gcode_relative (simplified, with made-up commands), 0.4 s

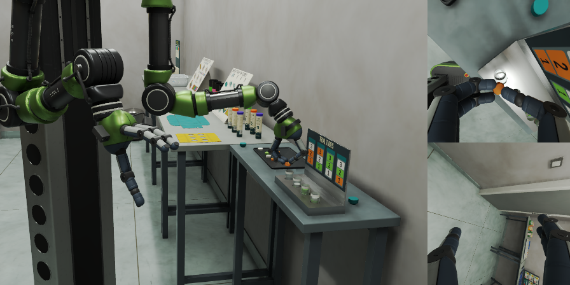R 428 -274 230, 83 -13 -54, 53 -8 84, 126, tips 0 -75 146, 12 74 147, -12 74 147. L 445 395 74, 7 1 -100, 100 0 7, 7, tips 0 12 129, 12 -12 131, -12 -12 130. Base. Camera 894 -847 484, -49 83 -26, 86 51 3

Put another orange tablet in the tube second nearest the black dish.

T1 G91 G1 X0.4 Y0.2 Z-0.1
T2 G91 G1 X33.3 Y-40.4 Z1.4 A-0.1 B0.1 C-0.3 S0.0
